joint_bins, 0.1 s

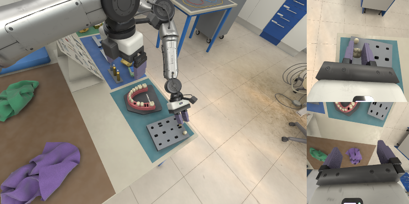R joints 92 12 -78 88 -88 96 -18, 519 39 400, 2 11 -99, 100 8 3, 94. L joints 78 29 -121 66 -5 -14 -70, 725 209 94, 77 -30 -57, -36 -93 0, 23. Torso joints 440. Base. Camera 761 -172 676, -29 50 -82, 75 65 13

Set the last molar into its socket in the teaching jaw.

128 128 128 129 128 128 128 255 130 133 133 154 145 88 123 1 128 128 128 128
